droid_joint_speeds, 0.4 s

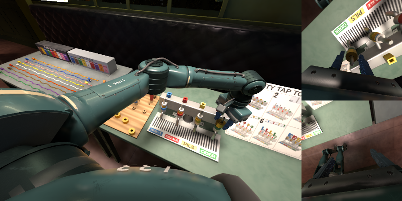R joints 9 111 13 121 -61 97 -147, 309 -368 384, 0 0 -100, 0 -100 0, 110. L joints 81 -3 -90 58 83 -86 -161, 517 -59 151, 0 0 -100, 68 74 0, 44. Torso joints 436. Base. Head 32 45. Camera 98 43 586, 60 37 -71, 52 -85 0

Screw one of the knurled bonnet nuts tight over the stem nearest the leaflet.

[0.00, 0.00, 0.00, 0.00, 0.00, 0.00, 0.00, 0.00, 0.01, 0.01, -0.02, 0.01, 0.01, 0.02, 0.72, 0.62, 0.000, 0.000, 0.000, 0.000, 0.00, 0.00]
